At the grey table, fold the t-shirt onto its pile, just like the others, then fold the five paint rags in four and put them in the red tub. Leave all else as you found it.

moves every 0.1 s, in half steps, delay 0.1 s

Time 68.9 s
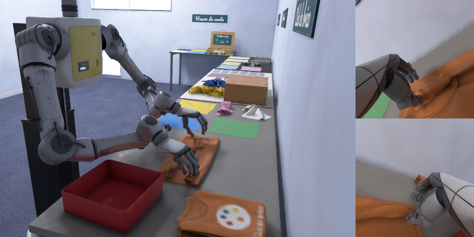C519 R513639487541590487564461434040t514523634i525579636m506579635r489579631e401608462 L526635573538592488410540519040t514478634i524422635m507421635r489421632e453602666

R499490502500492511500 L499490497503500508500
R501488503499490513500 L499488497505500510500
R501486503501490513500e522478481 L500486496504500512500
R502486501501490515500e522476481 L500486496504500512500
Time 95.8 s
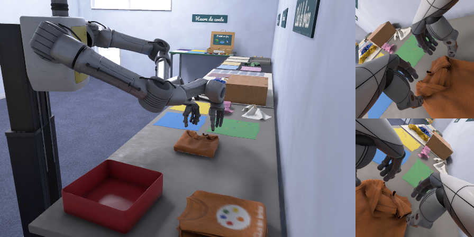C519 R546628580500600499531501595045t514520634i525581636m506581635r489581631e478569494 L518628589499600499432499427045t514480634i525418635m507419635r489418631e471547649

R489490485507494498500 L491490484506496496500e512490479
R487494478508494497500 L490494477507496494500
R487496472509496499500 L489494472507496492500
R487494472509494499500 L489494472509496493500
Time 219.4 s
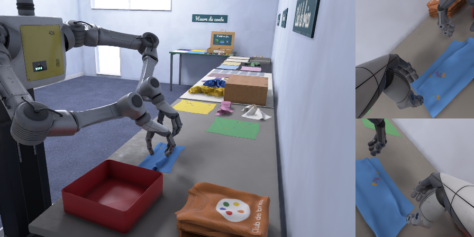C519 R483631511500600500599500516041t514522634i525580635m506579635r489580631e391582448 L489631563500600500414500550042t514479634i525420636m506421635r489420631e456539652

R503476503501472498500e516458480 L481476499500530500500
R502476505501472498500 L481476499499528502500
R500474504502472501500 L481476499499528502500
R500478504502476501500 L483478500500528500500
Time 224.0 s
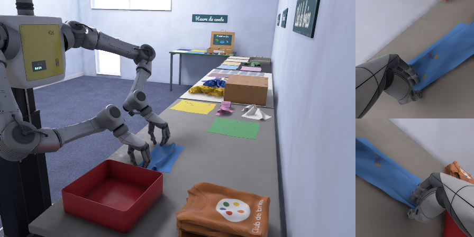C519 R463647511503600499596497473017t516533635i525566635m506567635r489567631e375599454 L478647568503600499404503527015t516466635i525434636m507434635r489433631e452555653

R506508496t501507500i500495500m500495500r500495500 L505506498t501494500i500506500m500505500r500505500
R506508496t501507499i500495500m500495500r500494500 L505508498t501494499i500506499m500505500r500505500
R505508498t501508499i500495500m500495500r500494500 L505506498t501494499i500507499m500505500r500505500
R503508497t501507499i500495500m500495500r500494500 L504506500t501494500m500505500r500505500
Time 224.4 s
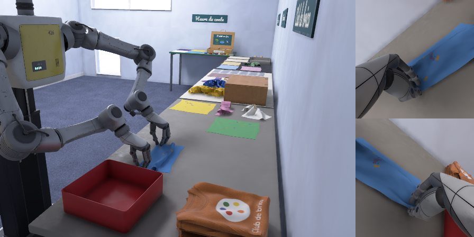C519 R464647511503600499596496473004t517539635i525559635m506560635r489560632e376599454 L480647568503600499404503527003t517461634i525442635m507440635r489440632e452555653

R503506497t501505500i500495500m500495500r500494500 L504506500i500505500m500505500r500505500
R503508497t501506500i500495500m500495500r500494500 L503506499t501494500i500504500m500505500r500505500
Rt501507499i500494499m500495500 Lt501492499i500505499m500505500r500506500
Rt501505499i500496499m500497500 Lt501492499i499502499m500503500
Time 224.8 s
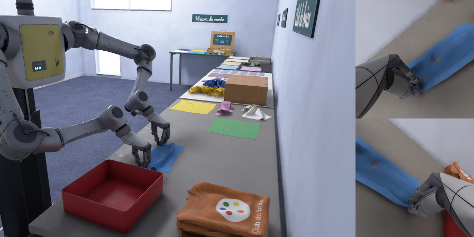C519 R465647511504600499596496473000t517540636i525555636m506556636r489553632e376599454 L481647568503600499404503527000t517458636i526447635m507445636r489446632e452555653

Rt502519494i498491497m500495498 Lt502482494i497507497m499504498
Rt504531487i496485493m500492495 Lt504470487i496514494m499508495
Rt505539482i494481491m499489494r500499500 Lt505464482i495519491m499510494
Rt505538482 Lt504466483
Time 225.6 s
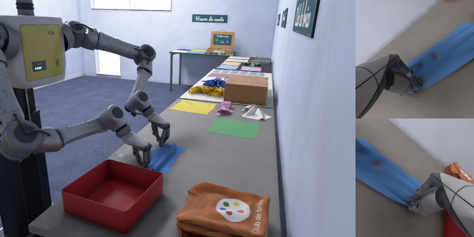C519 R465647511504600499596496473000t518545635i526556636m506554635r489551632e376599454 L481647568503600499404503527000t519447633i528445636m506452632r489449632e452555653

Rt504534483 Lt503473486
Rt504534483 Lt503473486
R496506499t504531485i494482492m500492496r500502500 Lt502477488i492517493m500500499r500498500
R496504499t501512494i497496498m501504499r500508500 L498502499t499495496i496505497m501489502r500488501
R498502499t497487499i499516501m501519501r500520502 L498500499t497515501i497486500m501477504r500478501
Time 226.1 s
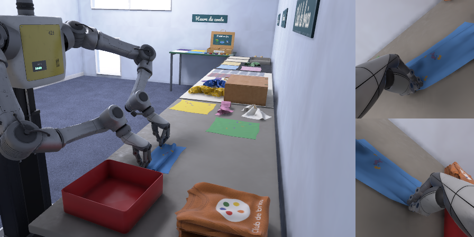C519 R465647511504600499596496473000t518545635i528555636m506555635r489554632e376599454 L481647568503600499404503527000t519447633i529446636m506450632r489445632e452555653

R498500499t496478500i497522500m501524501r500528502 L498498499t495528502i496476500m501473504r500477500
R497498497t496475500i499520499m500519500r500519500 L498498499i497477499m500481502
R496496499t498487500i497517497m500510499r500507498 L498496499t497517500i497483499m500488500r500493499
R498496499i499505499m500502500r500501498 L498494499i499495500
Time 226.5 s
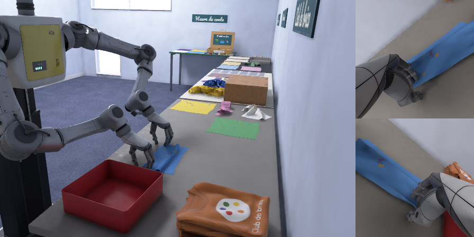C519 R465647510504600499596496473038t514524634i525577636m507578635r489579633e376599454 L481647568503600499404503527033t515473635i525422635m506425635r489423632e452555653

R500496500i500500501 L500494500i500501500m500497500
R501496498i501497501 L500496500t500501500
R503496499502500501500 L501496498
R503496499 L503494499
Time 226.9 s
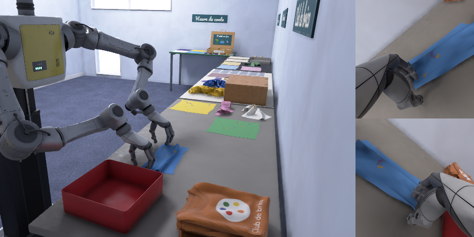C519 R466645510503600499596497473040t514522634i525579635m507579635r489579631e377598454 L481645568503600499404503527040t514477634i524421635m507421635r489421631e452554653

R501494498 L503494499
R501494498e512488496 L501496498
R501496498499500502500e512488496 L501496498
R503496499 L503496499
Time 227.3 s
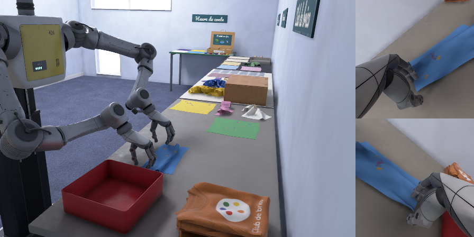C519 R466644510503600499596497473040t514522634i525579635m507579635r489579631e378597453 L482644567503600499404503527040t514477634i524421635m507421635r489421631e453553653

R503494499 L503496499501500503500
R503494499 L501494498
R501496498 L501494498
R501496498 L501494498
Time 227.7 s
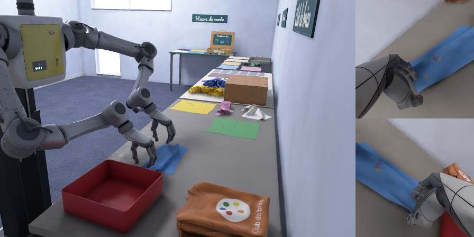C519 R467643510502600499596498473040t514522634i525579635m507579635r489579631e379596453 L483643567502600499404502527040t514477634i524421635m507421635r489421631e453552653

R501494498 L503494499
R501496498 L503496499
R501496498501500503500 L501496498
R501496498 L501496498
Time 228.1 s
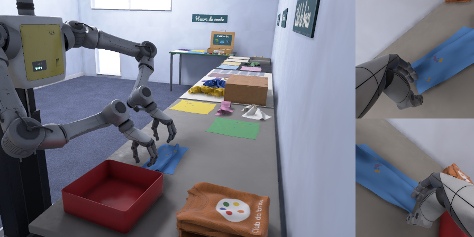C519 R468642510501600500596499473040t514522634i525579635m507579635r489579631e380596453 L484642567502600499404502527040t514477634i524421635m507421635r489421631e453551653

R500498500500500500500
hold
hold
R506506496 L504504495e509490488
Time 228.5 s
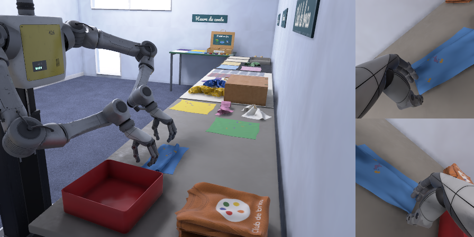C519 R468641510501600500596499473040t514522634i525579635m507579635r489579631e380596453 L484641567502600499404502527040t514477634i524421635m507421635r489421631e453551653

R515510495 L512508490e511492483
R519510494 L516510487e508500484
R517510496 L515510489e506504485
R517510496 L515510489e506504485
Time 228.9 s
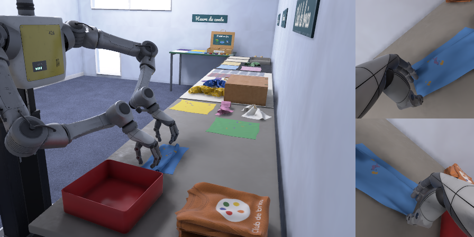C519 R472643509501600500596499473040t514522634i525579635m507579635r489579631e382595454 L487643565502600500404502527040t514477634i524421635m507421635r489421631e455551650

R514510497 L512508490500500500500e506502485
R508510497 L508510495e504502491
R501510498 L503510499e500506494
R498510499t500501500 L498510499
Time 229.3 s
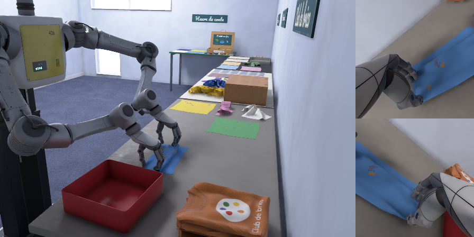C519 R474645509501600500596499473040t514522634i525579635m507579635r489579631e383595455 L490645564501600500404501527040t514477634i524421635m507421635r489421631e456551648

R498510499 L496508499
R498510499 L496510499
R498510499 L498510499
R498510499 L498510499t500499500i500499500r500501500
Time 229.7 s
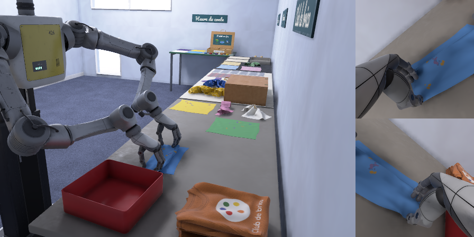C519 R474647509501600500596499473039t514523634i525579635m507579635r489579631e383596456 L489647564501600500404501527040t514477634i524421635m506421635r489421631e455554648

R498508499 L498508499t500494499i500502500m500501500r500504500
R496508499 Lt501490499i500504500m500502500
Lt501489498i500505499m500503499
Lt500493499i500504500m500503500r500502500
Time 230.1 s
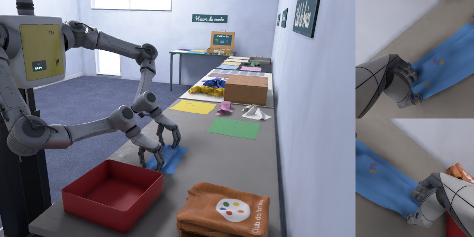C519 R474647509502600500596498473039t514523634i525579635m507579635r489579631e382596456 L489647563502600499404502527031t515471633i524423635m506422635r489425631e455554647

Lt499499500i500502500r500503500
L497506501t499502501i500500501
Ri500499500 Lt499503501m500501501r500503500
Rt500499500
R498508499t500502500i500497500m500497500r500497500 Lt500496499i500503499m500503500r500502500
R501508498t501505500i500495500m500495500r500495500 L500506500t501485496i499510498m500506499
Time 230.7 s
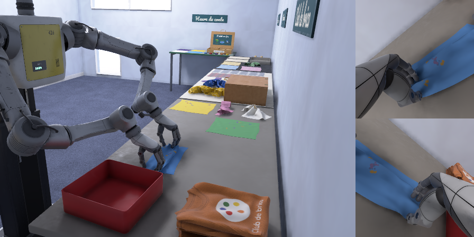C519 R474647509502600500596498473039t514523634i525579635m507579635r489579631e382596456 L490647563502600499404502527027t515469633i524426635m506425635r489429631e455554647

R503508499r500495500 L503506499t502474491i499515496m500509498r500501500
R503508497i500495500m500496500r500495500 L503506499t502476491i499515496m500508498r500502500
R503508497t501504500i500495500m500496500r500495500 L503504499t501483493i499511496m500507498r500503500
R503508497i500495500m500496500r500495500 L503504499t501484493i499512496r500504500
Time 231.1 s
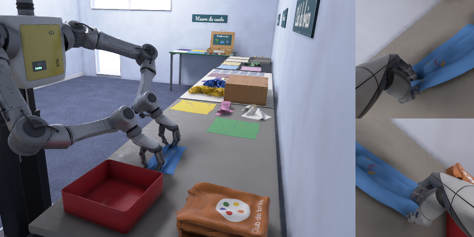C519 R475647508502600500596498473030t515527634i525573635m507573635r489573631e383596456 L490648563502600499404502527003t518453629i524435633m506433633r489431631e455554647

Rt501504500i500495500m500496500r500495500 L504504500t501483493m500506499r500504500
R501508498t501504500i500495500m500496501r500495500 L504504500t501483492i499512496
R503508497t501504500i500495500m500496501r500495500 L504504500t501482492i498513496m500506499r500502500
R505508498t501505500i500495500m500496500r500495500 L505504498t501481491i498514496r500502500
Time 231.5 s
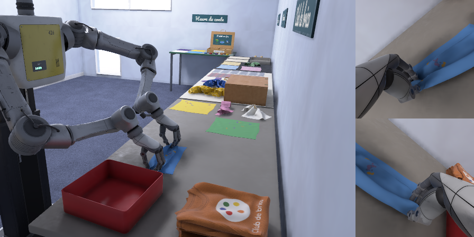C519 R476647508502600500596498473021t515530634i525568635m507568635r489567631e383595456 L491648563502600499404502527001t518453630i524436633m507436633r489435631e455554647

R503508497t501505500i500495500m500495500r500495500 L507504498t501481491m499506498r500502500
R503508497t501505500i500495500m500496500r500495500 Lt502480491i499514495m499506498r500502500
R503508497t501505500i500495500m500496500r500495500 L504506500t502479491i499515495r500502500
R503508497t501505500i500495500m500496500r500495500 L505506498t502479490m500506498
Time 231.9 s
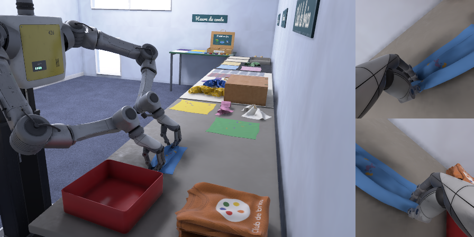C519 R478647508502600500596498473008t516536634i525560635m507561635r489559631e384595457 L493648563502600499404502527001t518454631i524437634m506438634r489438631e455554646

R503508497t501505500i500495500m500496500r500495500 L505504498t502478490m500507498r500502500
R503508497t501506500i500494500m500496501r500495500 L505506498t502478489i497515494
Rt500502499i500494499m500495500r500496500 Lt502477489m500508497
R501510498m500495500 Lt502477489r500501500
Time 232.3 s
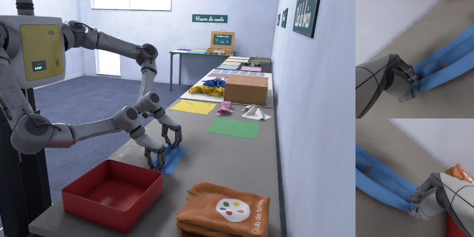C519 R479647507502600500596498473003t516537635i525556636m507558635r489554632e385595457 L494647562502600499404502527000t518454631i525438634m506438634r489440631e456554646

Rt501508498m500498499 L500506500t502477489
Rt503522494i497491497m499496498 Lt502477489
Rt504533488i495485494m499493496 Lt502477489
Rt505538483i494481491m499491495 Lt502477489
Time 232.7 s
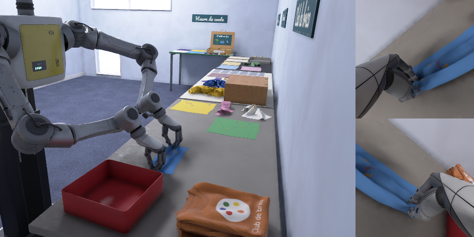C519 R479647507501600500596498473002t516537635i525554636m506556635r489552632e385594457 L494647562502600499404502527000t518454631i524437634m506438634r489441631e456554646

Rt505537483 Lt502477489i499516494
Rt505537484 Lt502477489
Rt505537484 L500506500t502477489
Rt505537484m500489495 Lt502477489
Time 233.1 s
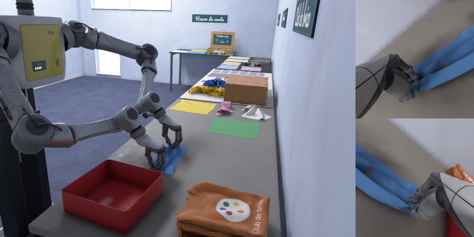C519 R479647507502600500596498473001t516538635i526554636m506557635r489552632e385594457 L494647562502600499404502527000t518454631i526438634m506438634r489441631e456554646

Rt505537484 Lt502477489m500508497r500501500
Rt505537484 Lt502477489
Rt505537484 Lt502477489
Rt505537483 Lt502476489
Rt505537483m497488494 Lt502476489
Rt505537483 Lt502476489i496516494
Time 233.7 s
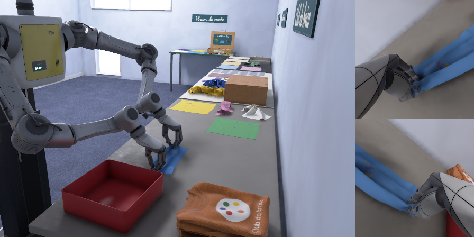C519 R479647507502600499596498473000t517539635i526554636m508557636r489552632e385594457 L494647562502600499404502527000t518453632i526438635m506438635r489442631e456554645

Rt505537483 Lt502476488m500509496r500501500
Rt505537483 Lt502476488i497517493
Rt505537483 Lt502476488
Rt505537483 Lt502476488
R497506497t505537483 L498502499t502475488
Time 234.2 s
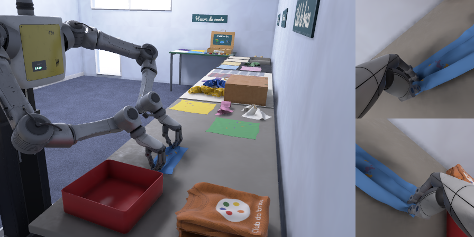C519 R479647507502600499596498473000t517539635i527554636m506557636r489551632e385594457 L494647562502600499404502527000t518453632i525438635m507438635r489443631e456554646

R497502497t505537483 L498498499t502475488
R499498497t505537483 L500496500t502476488
R498494499t505537483 L498492499t502475488m499510496
R496492499t505537483 L496490500t502475488
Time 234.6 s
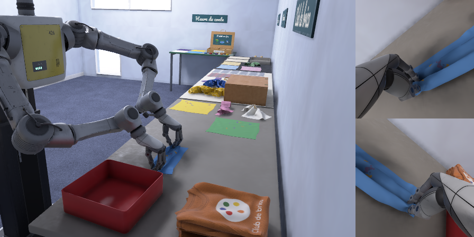C519 R479646507501600500596499473000t517539635i527554636m505557636r489551632e385594457 L494646562501600500404501527000t518453632i525438635m507438635r489443631e456553646

R496490499t505537483e507490492 L497490501t502475488
R498486499t505537483 L500486500t502475488i497518493r500501500e506484496
R501482498t505537483 L501482498t502476488e508478497
R501478498t505537483 L501478498t502476488m500509496
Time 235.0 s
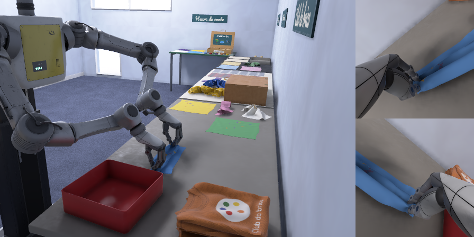C519 R479643507501600500596498473000t517539635i527554636m505557636r489551632e386593456 L495643562502600499404502527000t518452632i527438635m506440635r489444631e457550646

R500478500t505537483 L498478499t502476488r500501500
R501478498t505537483 L498478499t502475488
R501478498t505537483 L501480498t502475488
R501478498t505537483 L501478498t502475488
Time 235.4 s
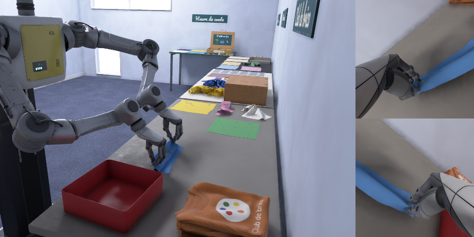C519 R480639507501600500596498473000t517539635i527554636m505557636r489551632e387592455 L495639562501600499404502527000t518452632i528438635m507440635r489444631e457548647

R501480498t505537483 L501478498t503475488i494518493m499510496r500501500
R499480497t505537483 L501478498t503475487i494519492
R498478499t505537483 L498478499t503475487
R493472502t505537483 L491472501t503475487
